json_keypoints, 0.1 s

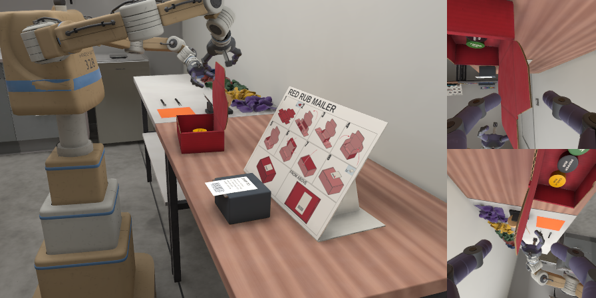R 538 -92 309, 12 77 -63, -98 -2 -21, 70, tips 0 -44 146, 0 43 146. L 527 191 186, 31 -86 -41, 94 34 0, 49, tips 0 34 146, 0 -32 147. Base. Camera 333 -1416 502, 15 92 -35, 99 -16 0
{"right": {"points": [524.0, -184.0, 384.7, 582.6, -91.1, 318.6, 494.4, -92.7, 299.8], "thumb": [0.0, -43.7, 145.8], "index": [0.0, 43.1, 146.5]}, "left": {"points": [489.7, 294.1, 235.4, 560.0, 203.1, 186.5, 494.7, 179.4, 186.3], "thumb": [0.0, 33.6, 146.3], "index": [0.0, -32.5, 146.8]}, "base": [0.0, 0.0, 0.000]}

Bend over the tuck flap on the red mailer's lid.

{"right": {"points": [525.5, -172.2, 375.8, 580.4, -79.3, 308.9, 499.3, -80.8, 291.6], "thumb": [0.0, -38.7, 145.8], "index": [0.0, 38.1, 146.5]}, "left": {"points": [494.2, 287.2, 231.0, 559.5, 193.8, 182.1, 500.4, 173.4, 182.0], "thumb": [0.0, 28.6, 146.3], "index": [0.0, -27.5, 146.8]}}
